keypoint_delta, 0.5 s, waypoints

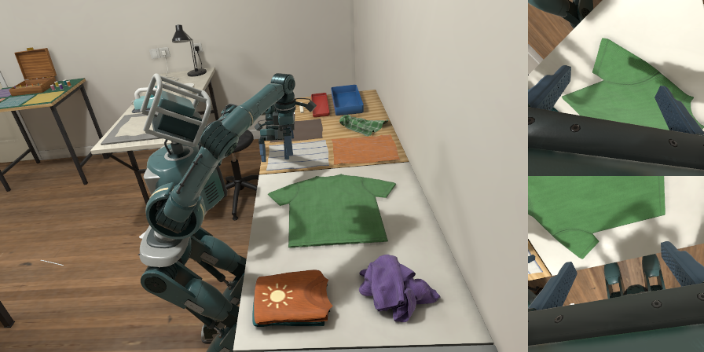R -1 631 1245, 0 100 0, -8 0 -100, 110. L -68 816 1494, -7 90 -43, 77 32 55, 110. Base. Camera 950, -7 51 86, 99 14 0

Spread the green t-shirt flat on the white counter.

R500500500 L477513395528489501471551620 B500500500
